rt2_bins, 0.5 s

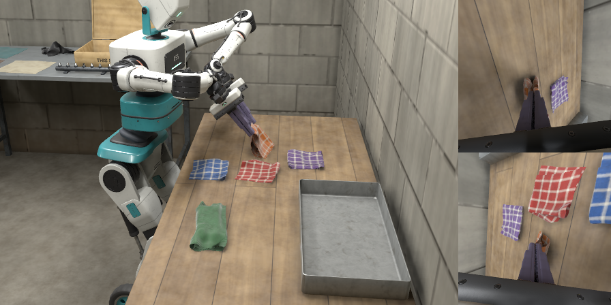R 455 -48 102, 61 13 -78, -77 -14 -63, 3. L 434 63 101, 64 -8 -77, 77 14 62, 2. Base. Camera 914 -1910 876, -25 88 -41, 96 28 0

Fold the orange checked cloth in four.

0 102 123 105 126 139 128 255 103 123 106 126 138 128 255 128 128 128
